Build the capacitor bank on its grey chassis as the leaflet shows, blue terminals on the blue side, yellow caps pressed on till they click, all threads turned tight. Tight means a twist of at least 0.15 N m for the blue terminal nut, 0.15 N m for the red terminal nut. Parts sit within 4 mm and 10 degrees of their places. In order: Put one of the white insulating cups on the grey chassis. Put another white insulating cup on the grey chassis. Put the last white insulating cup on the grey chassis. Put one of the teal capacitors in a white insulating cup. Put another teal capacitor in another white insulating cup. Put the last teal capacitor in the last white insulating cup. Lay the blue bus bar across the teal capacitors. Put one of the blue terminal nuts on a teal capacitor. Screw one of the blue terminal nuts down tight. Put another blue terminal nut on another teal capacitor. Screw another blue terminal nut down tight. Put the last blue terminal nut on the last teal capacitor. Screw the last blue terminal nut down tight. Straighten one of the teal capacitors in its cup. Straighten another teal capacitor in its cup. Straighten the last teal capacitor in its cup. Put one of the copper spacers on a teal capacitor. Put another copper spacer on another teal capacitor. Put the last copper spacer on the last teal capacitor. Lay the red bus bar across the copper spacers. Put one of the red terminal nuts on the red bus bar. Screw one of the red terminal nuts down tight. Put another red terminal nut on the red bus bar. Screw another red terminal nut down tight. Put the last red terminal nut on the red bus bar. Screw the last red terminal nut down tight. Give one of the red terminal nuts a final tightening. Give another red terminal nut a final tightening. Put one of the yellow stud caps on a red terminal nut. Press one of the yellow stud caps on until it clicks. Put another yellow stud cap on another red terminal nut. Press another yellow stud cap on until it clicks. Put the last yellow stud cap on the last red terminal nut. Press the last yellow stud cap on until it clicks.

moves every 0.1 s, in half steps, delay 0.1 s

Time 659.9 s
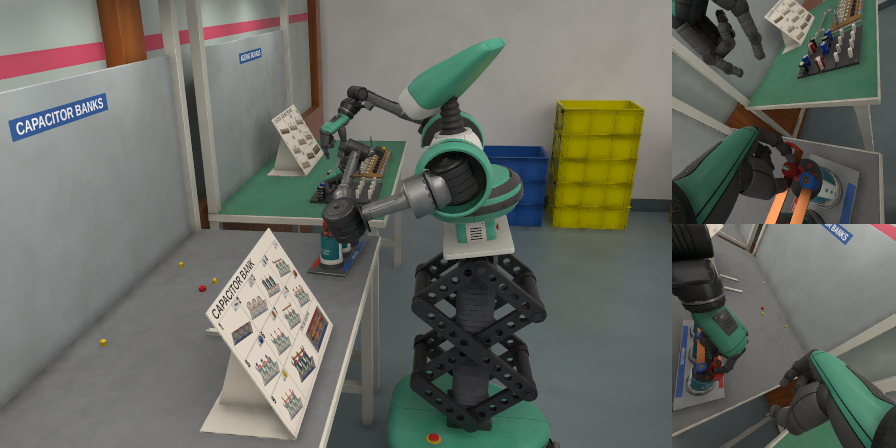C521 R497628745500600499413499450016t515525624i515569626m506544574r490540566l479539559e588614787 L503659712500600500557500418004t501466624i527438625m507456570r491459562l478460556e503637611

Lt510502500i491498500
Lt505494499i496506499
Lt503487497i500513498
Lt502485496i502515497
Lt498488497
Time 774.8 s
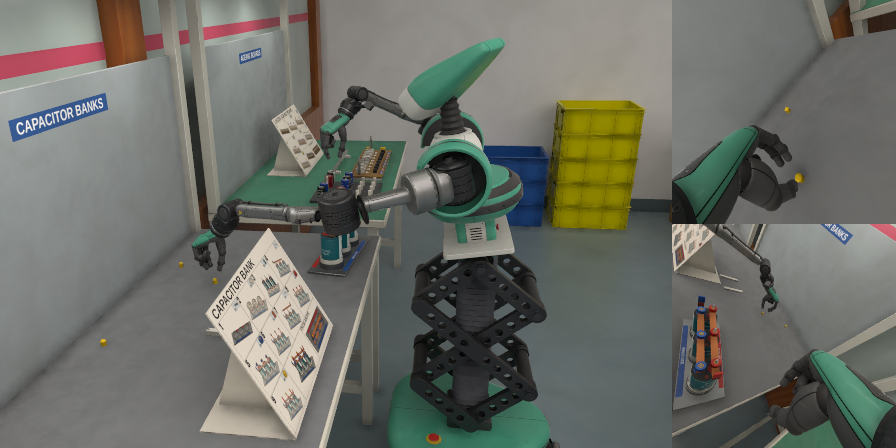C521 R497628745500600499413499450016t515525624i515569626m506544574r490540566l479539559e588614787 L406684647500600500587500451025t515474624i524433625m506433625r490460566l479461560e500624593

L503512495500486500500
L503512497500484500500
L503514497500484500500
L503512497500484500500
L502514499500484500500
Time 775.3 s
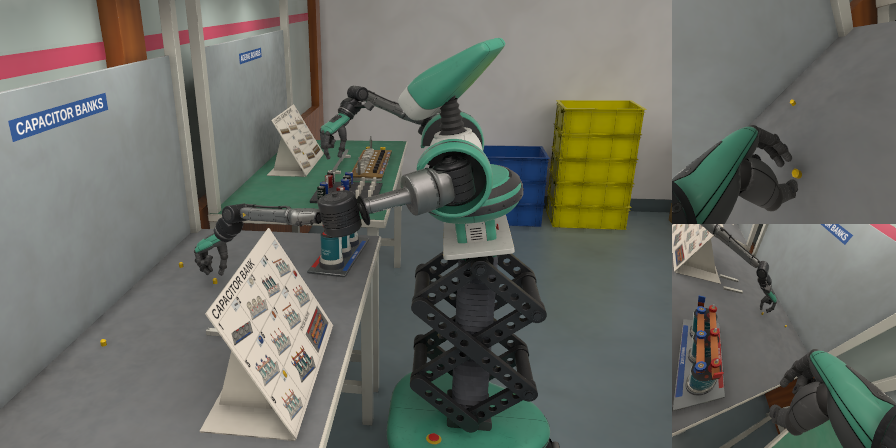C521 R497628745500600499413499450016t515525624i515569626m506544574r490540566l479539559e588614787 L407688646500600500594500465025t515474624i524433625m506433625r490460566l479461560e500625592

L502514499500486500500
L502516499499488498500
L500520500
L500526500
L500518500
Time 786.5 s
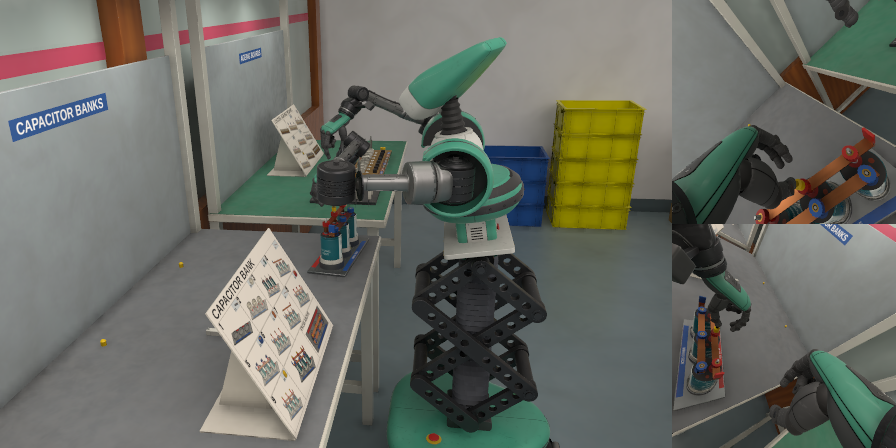C521 R497628745499600499413499450016t515525624i515569626m506544574r490540566l479539559e588614787 L490652692500600501594500465019t514470624i524435625m506436625r490460566l479461560e498607598

hold
L499522498
L499526498t502503501
L499530498
L497532500
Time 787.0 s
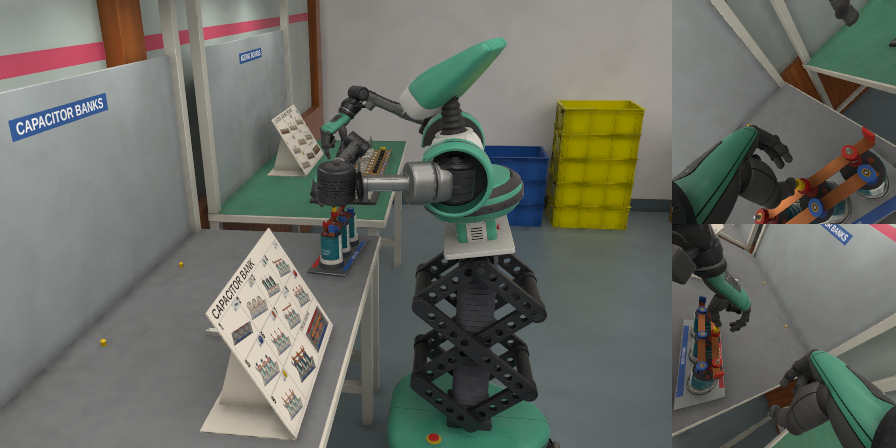C521 R497628745499600499413499450016t515525624i515569626m506544574r490540566l479539559e588614787 L490652692500600501594500465020t514470624i524435625m506436625r490460566l479461560e498608598

Lt502503502
L498534501t502504502
hold
L499536498t503504502
L499536498t503505502
Lt503505502
hold
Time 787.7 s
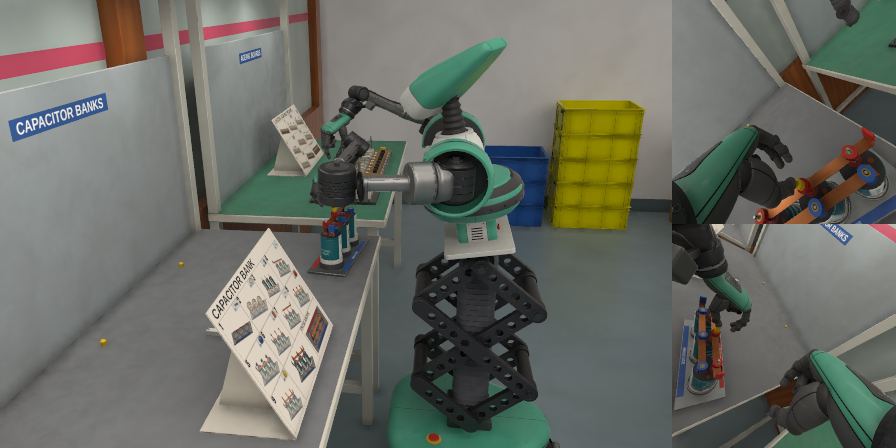C521 R497628745499600500413499450016t515525624i515569626m506544574r490540566l479539559e588614787 L490652692500600501594500465019t514470624i524435625m506436625r490460566l479461560e498608598

Lt503506502
Lt504506502
hold
Lt504507502
Rt500499500i500501500m500500501
Rt500492502i501510502m499501508
Rt500480502i502520502m498509531 Lt504507503
Rt500470499i504527499m498535546
Rt500472496i506526496m500557538
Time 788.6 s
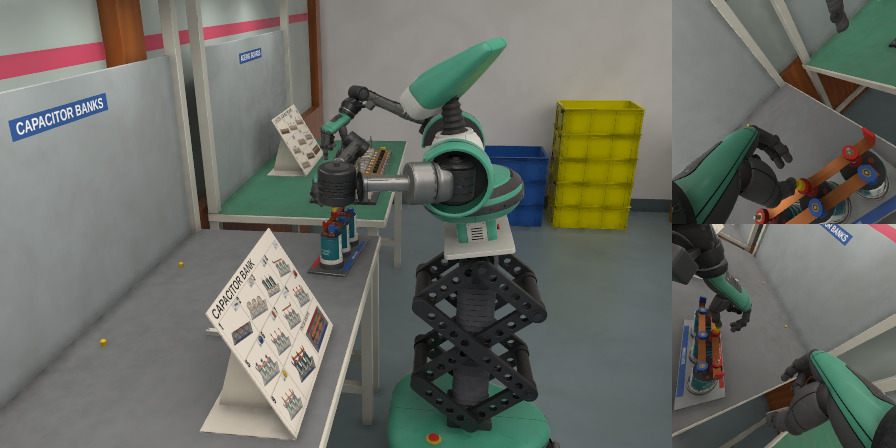C521 R497628745499600500413499450052t515505626i518590627m504555608r490540566l479539559e588614787 L490652692500600501594500465020t515470625i524435625m506436625r490460566l479461560e498608598

Rt500483497i506516497m502544518 Lt504508502
Rt500492498m502526502
Rm501512500
Rm500507500 Lt504508501
Rm500503500
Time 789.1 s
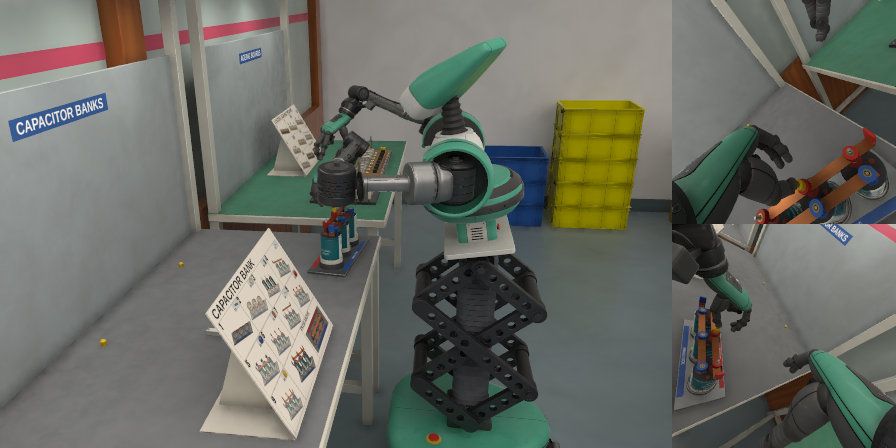C521 R497628745499600499413499450096t515488623i523606624m506605626r490540566l479539559e588614787 L490652692501600501594500465020t515470625i524435625m506436625r490460566l479461560e498608598

Lt504508501
R489500512500504500500 L500526500
R474496531500512500500 L502504499497502503500t504508502
R457490554499522498500 L498480489497504503500
R448482568499530498500 L492458467500508503500
R444476573500536500500 L487444440500510503500t498497499
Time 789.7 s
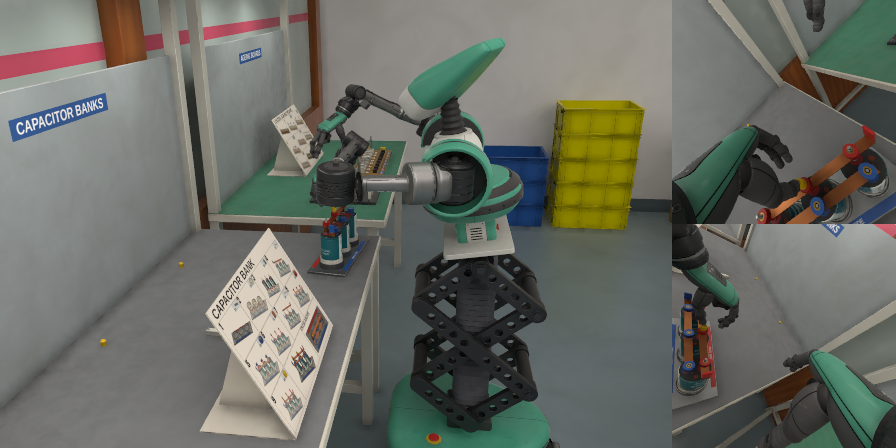C521 R491626753500600499408500460096t515488623i523606624m506606625r490540566l479539559e582617786 L490650690501600500593499463027t519478626i524435625m506436625r490460566l479461560e498607595

R444476573501538502500 L483450414500514503500t497494498e523480405
R446484569501536502500 L478460402501516502500t497494498
R455494558502528499500 L475468399500518500500
R469502541502518499500 L477474398499520498500t499499500
L477474398498520501500
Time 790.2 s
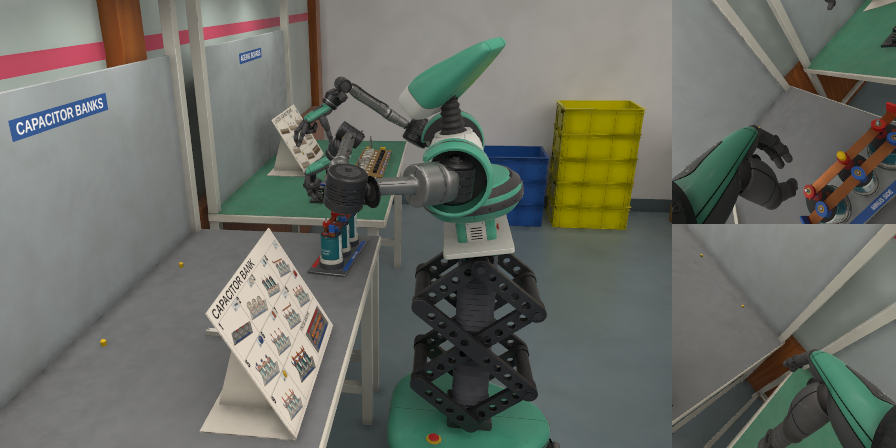C521 R479622768500600499401500486096t515488623i523606624m506606625r490540566l479539559e573619784 L485639670499600500588501453021t516472624i524435625m506436625r490460566l479461560e505605573

R497502505 L478476397500520500500
L478478397500520500500
L475480396500520500500e579502423
L475482396498520501500e581500431
L474482395497520500500e577498443
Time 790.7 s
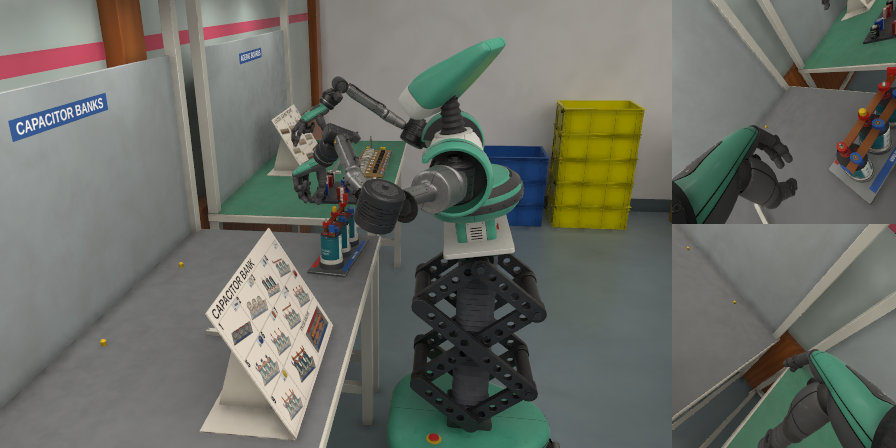C521 R477623770500600499401500489096t515488623i523606624m506606625r490540566l479539559e572619784 L480634644499600500578501438021t515472624i524435625m506436625r490460566l479461560e523607549

L475486396497518500500
L475490396500518500500
L475494399500516500500
L477502411500514500500
L483510432498510501500
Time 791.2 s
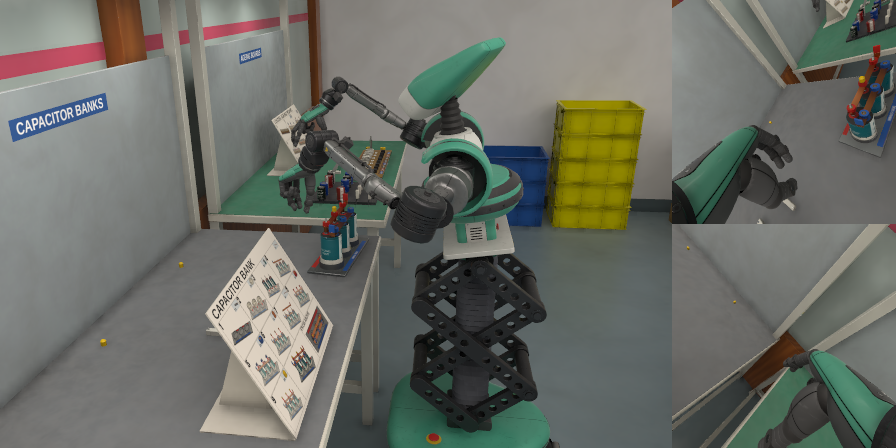C521 R477623770500600499401500489096t515488623i523606624m506606625r490540566l479539559e572619784 L473630615499600500567501425021t515472624i524435625m506436625r490460566l479461560e544608536

L490512458497506500500
L497508481
L499502496
L500500500500500500500
hold
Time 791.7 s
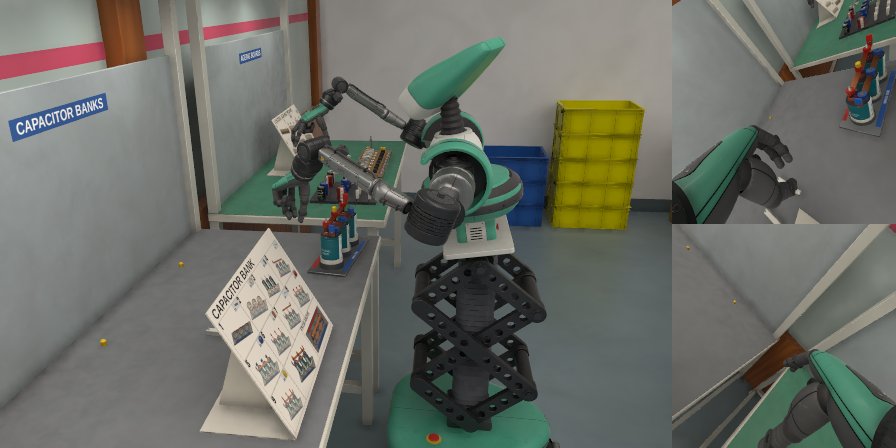C521 R477623770500600499401500489096t515488623i523606624m506606625r490540566l479539559e572619784 L471632607499600499564500423021t515472624i524435625m506436625r490460566l479461560e547608535

hold
B500502503
B498508513
B495518529
B491529545
B489538559
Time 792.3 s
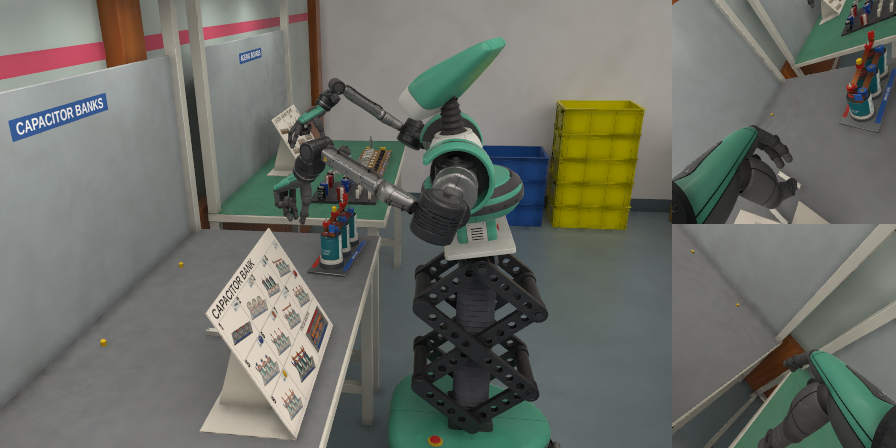C521 R472624761500600499401500484096t515488623i523606624m506606625r490540566l479539559e563619775 L475632597499600498568500426021t515471624i524435625m506436625r490460566l479461560e556608526

B487544568
B486547573
B485547574
B485544571
B487539564
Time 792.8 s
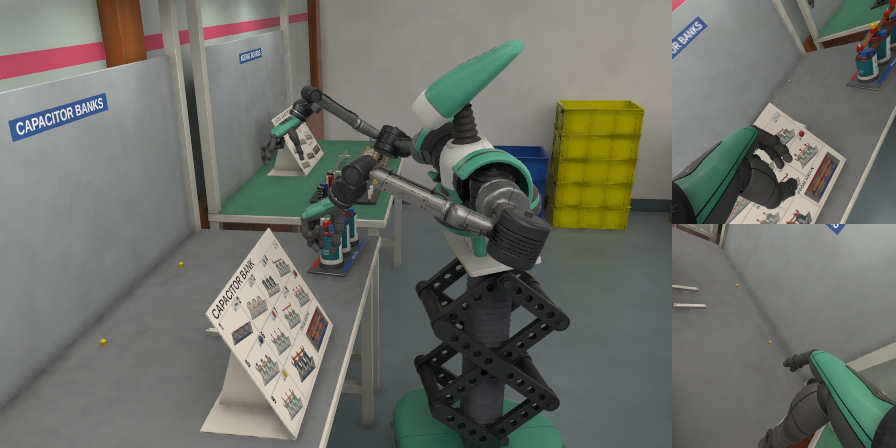C521 R454623703500600500408500460096t515488623i523606624m506606625r490540566l479539559e539619740 L497632545499600499584500445021t515471624i524435625m506436625r490460566l479461560e595608497

B490532552
B494524538
B497513521
B501505510
B506502509
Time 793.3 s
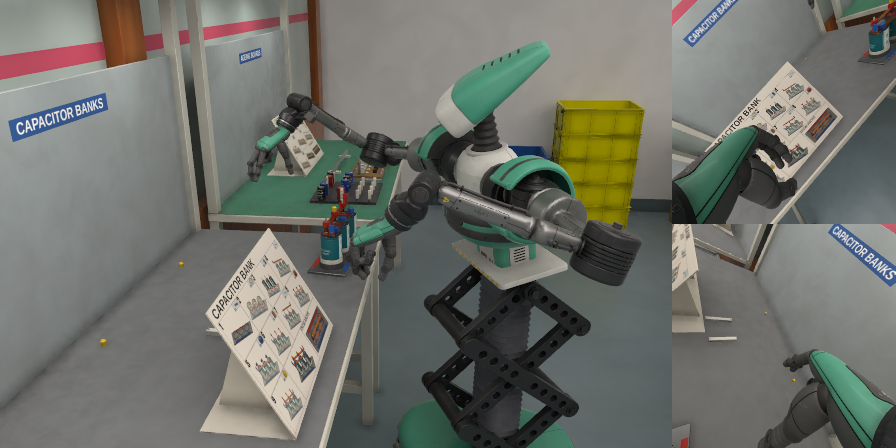C521 R452622669500600500415500447096t515488623i523606624m506606625r490540566l479539559e530619722 L516632518499600499590501457021t515471624i524435625m506436625r490460566l479461560e615608487

B514503518
B521506529
B528509539
B533512547
B538512553
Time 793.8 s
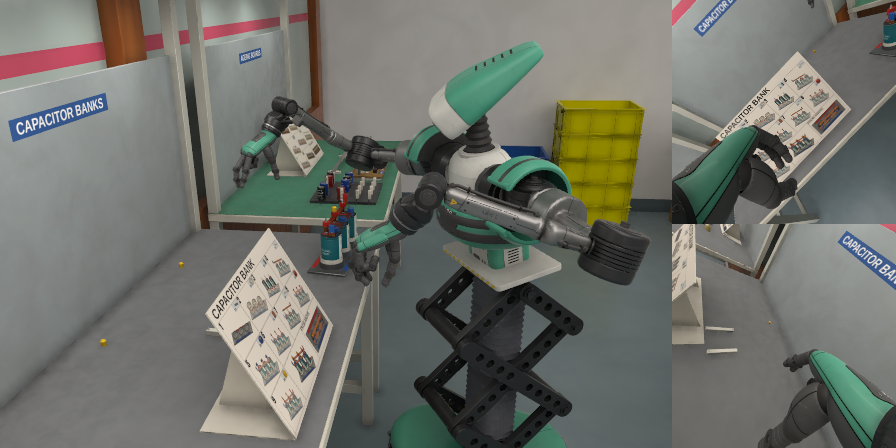C521 R441623654500600499419500441096t515487623i523606624m506606625r490540566l479539559e516619712 L517632509499600498593500464021t515471624i524435625m506436625r490460566l479461560e618608484

B540513556
B541513558
B541514558
B539513556
B536512551
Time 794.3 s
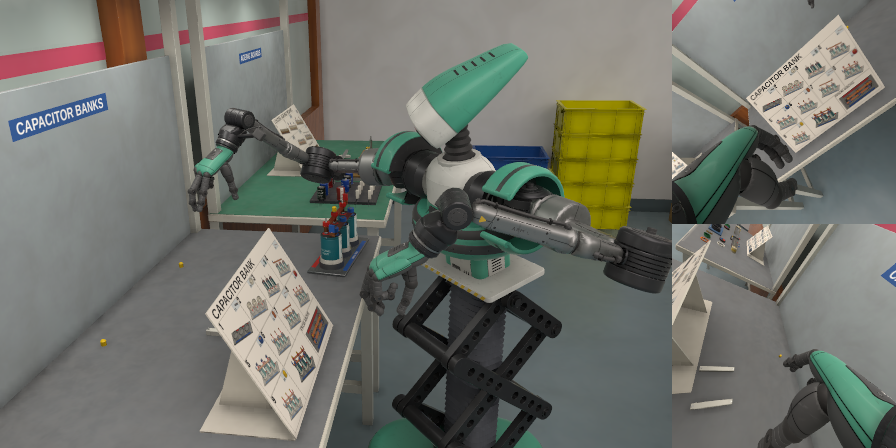C521 R418623603500600500434500425096t515487623i523606624m506606625r490540566l479539559e476619673 L523632478499600499599500485021t515471624i524435625m506436625r490460566l479461560e628608475

B531510544
B526508537
B520506528
B513503518
hold
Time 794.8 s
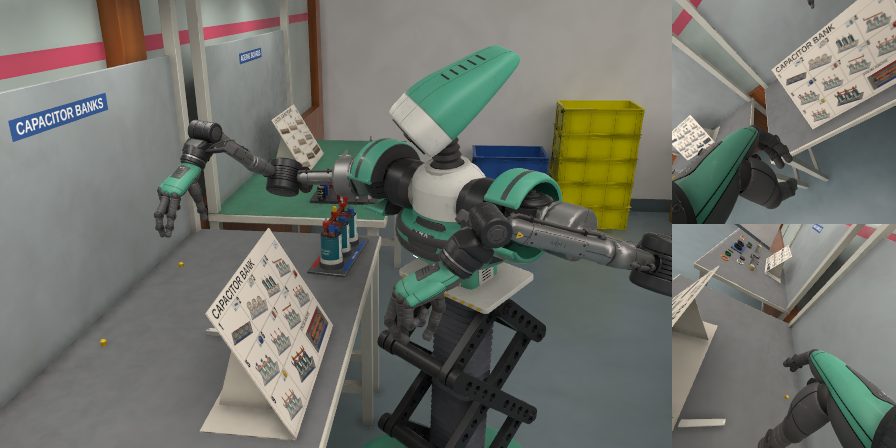C521 R410623569500600500444500417096t515487623i523606624m506606625r490540566l479539559e460619649 L531632460500600499600500499021t515471624i524435625m506436625r490460566l479461560e635608471

hold
hold
hold
hold
hold
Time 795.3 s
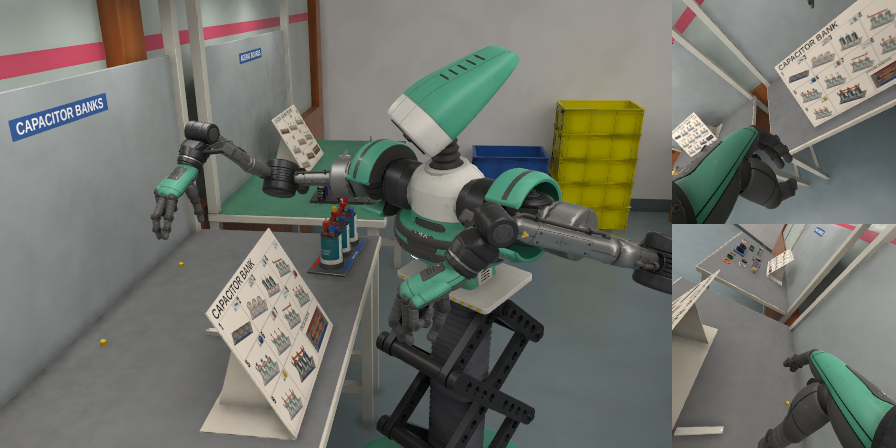C521 R410623569500600499445500417096t515487623i523606624m506606625r490540566l479539559e459619649 L531632460500600498600500500021t515471624i524435625m506436625r490460566l479461560e635608472

hold
hold
hold
R500498500 L500498500
R500498500e496506497 L500498500e498506498
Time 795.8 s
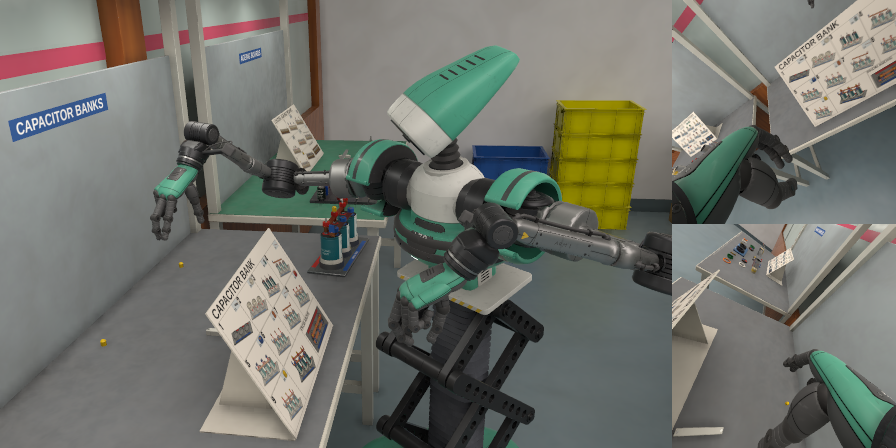C521 R409623568500600500445500417096t515487623i523606624m506606625r490540566l479539559e459619649 L531632459500600498600500500021t515471624i524435625m506436625r490460566l479461560e635608471

Re493512493 Le496516497
R502498500e489520490 L502498500e493524495
Re488524486 Le491530493
Re485530481 Le487534490
Re483534479 Le484540487
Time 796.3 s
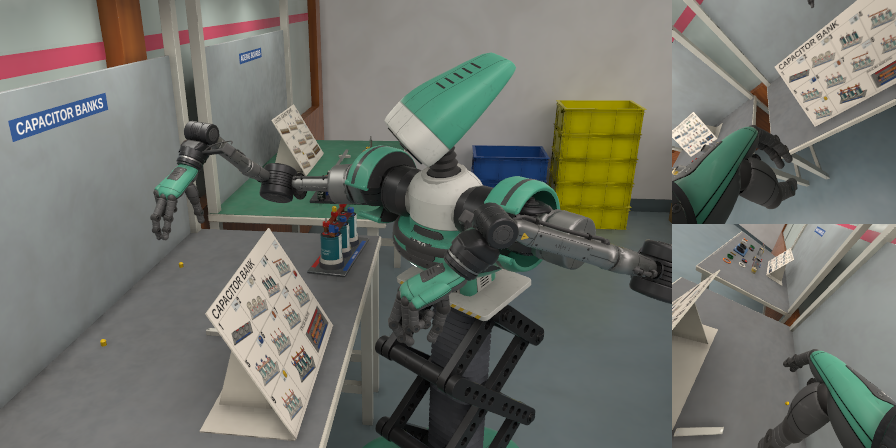C521 R410623568500600500445500417096t515487623i523606624m506606625r490540566l479539559e458623648 L531632459500600498600500500021t515471624i524435625m506436625r490460566l479461560e634612470

R500496502e479536477 Le482542487
Re478536474 Le480544485
Re478536472 Le478546484
R502498500e478536472 Le476546484
Re480532473 L502500500e476542484
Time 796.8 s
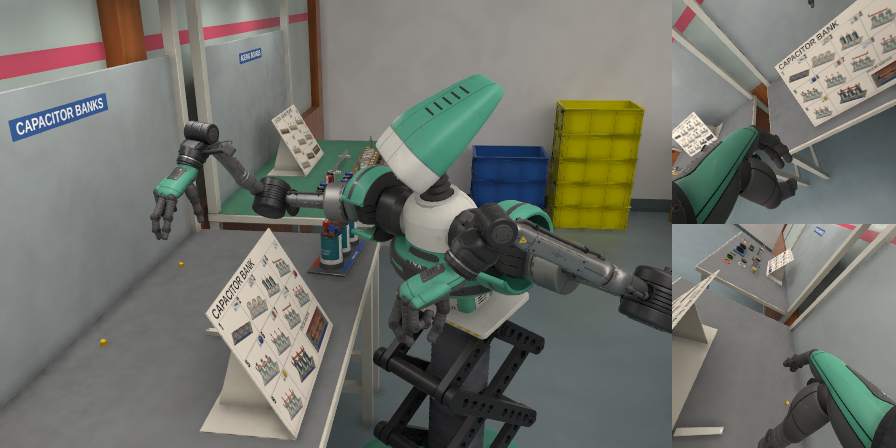C521 R409623568500600499445500417096t515487623i523606624m506606625r490540566l479539559e452633640 L531632459499600498600501500021t515471624i524435625m506436625r490460566l479461560e628625466

Re482530475 Le476538484
R500498500e483524477 Le478532486
R500502500e487520482 L500500500e481526489
R500502500e490514486 L500502500e485520492
Re494508489 Le491512495
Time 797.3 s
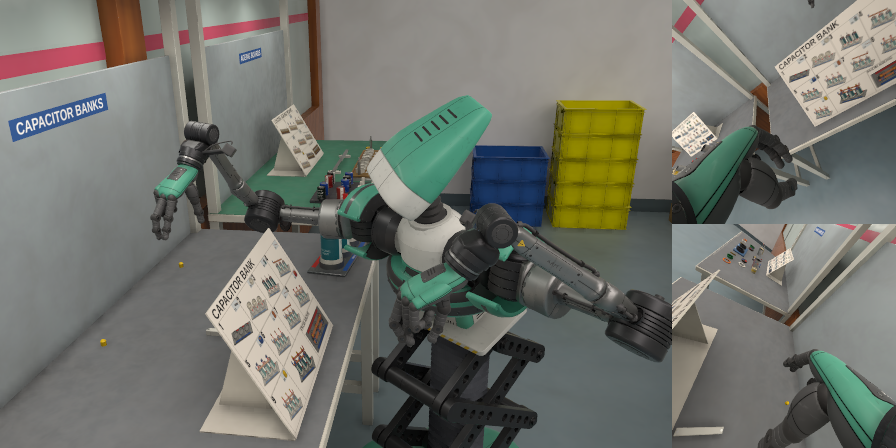C521 R409623568500600500445500417096t515487623i523606624m506606625r490540566l479539559e448639635 L531632459499600499600501500021t515471624i524435625m506436625r490460566l479461560e624632463

hold
hold
hold
hold
hold
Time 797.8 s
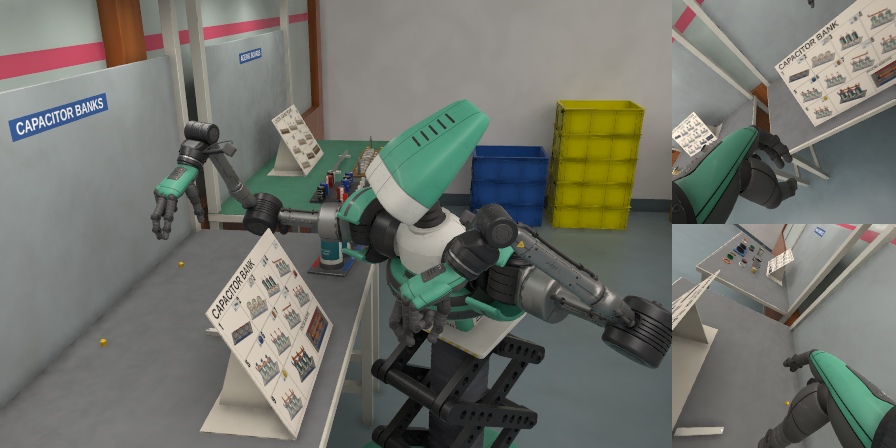C521 R410623568500600500445500417096t515487623i523606624m506606625r490540566l479539559e448640634 L531632459499600499600501500021t515471624i524435625m506436625r490460566l479461560e623634463

R476514500500504500500t500510502i500496501m500496500
R451530501500508500500t500515502i500490501m500490500
R431556499500514500500t500516501i500488501m500488500
R425574498500518500500t500511500i500489500m500488500 L498500502
R421584500500522500500t500510500i500490500m500488500
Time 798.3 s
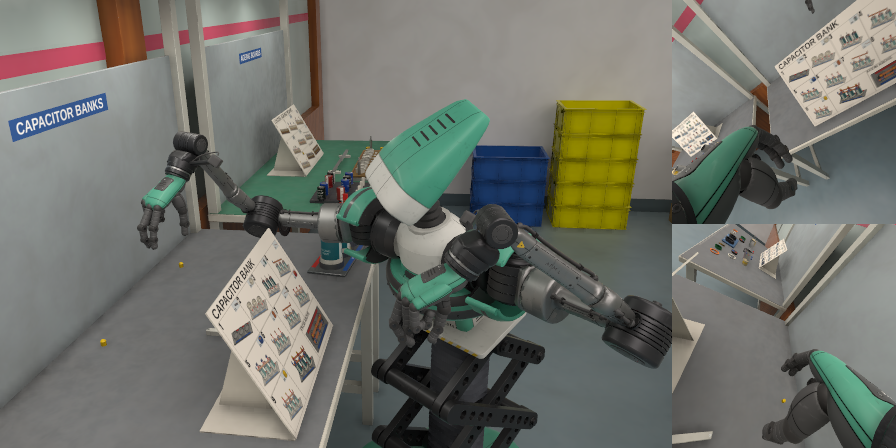C521 R397633568501600500438500422072t515505625i523592626m506593625r490540566l479539559e448643634 L531632459500600499600500500021t515471624i524435625m506436625r490460566l479461560e623634463

R423588500500524500500t500512500i500490500m500488500
R423590498500526502500t500513500i500490500m500488500
R423590498500526502500t500510500i500490500m500488500
R423590498500526502500t500509500i500489500m500488500e499520492
R425590498500526500500t500501500i500494500m500496500e498518486
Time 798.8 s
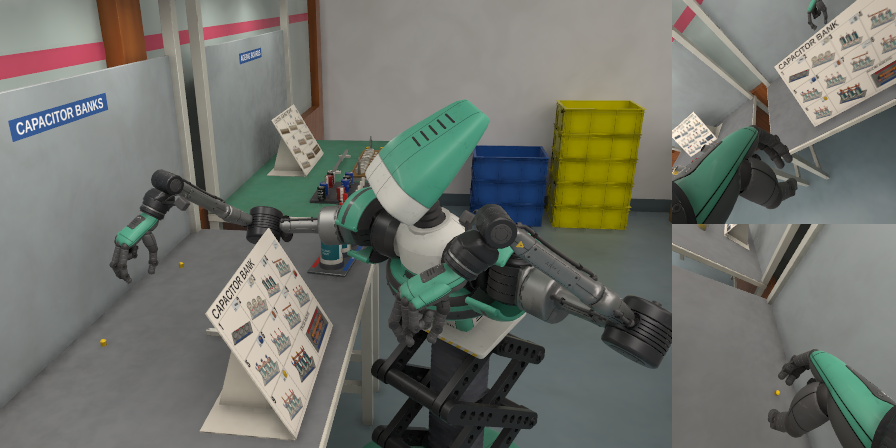C521 R378655567501600500422500437038t515521625i523575626m506573626r490540566l479539559e448649633 L531632459499600499600501500021t515471624i524435625m506436625r490460566l479461560e622634463

R425590498500526500500t500504499i500497499m500497499r500500499
R425590498500526502500t500501500i500497500m500497500r500500501
R423590498500524502500t500501500i500498500m500499500r500500501
R427582499500520502500t500504499i500496499m500498499r500500499l500500499
R439564499500516502500t500501500i500499500m501500500r500500499l500500501
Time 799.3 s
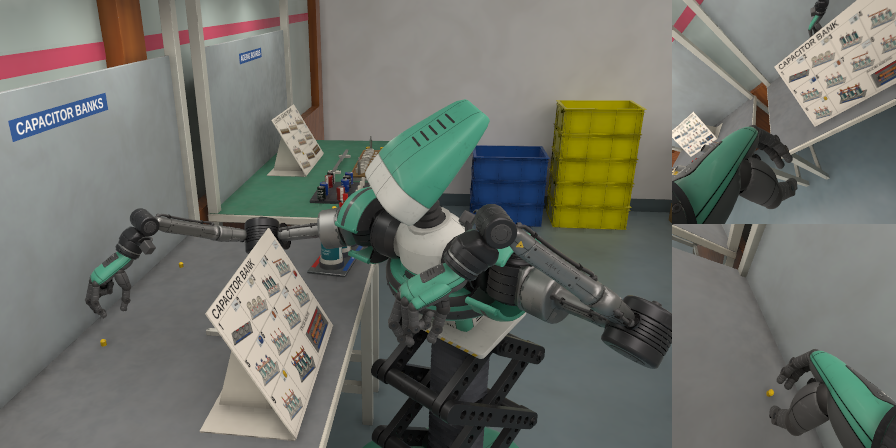C521 R359678567501600500411501454030t515525624i523570625m506570625r490540566l479539559e447654624 L531632459500600499600500500021t515471624i524435625m506436625r490460566l479461560e622634463

R454544499500510502500t500504500i500498500m500498500l500499500
R474522498500506502500t500500501i500499500r500500501l500500501
Rt500502500
Rt500499500
hold
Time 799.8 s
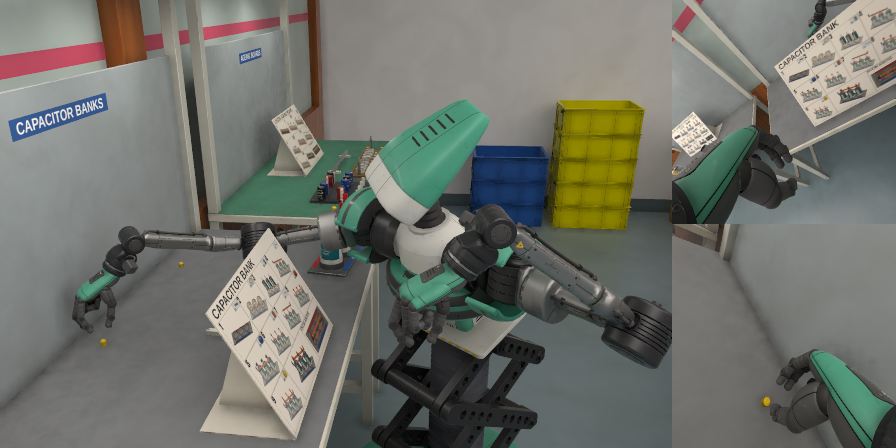C521 R353684567500600500409500459026t515527624i523568625m506568625r490540566l479539560e446654618 L531632459500600499600500500021t515471624i524435625m506436625r490460566l479461560e622634463

hold
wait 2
R498498500
hold
hold
R500500500
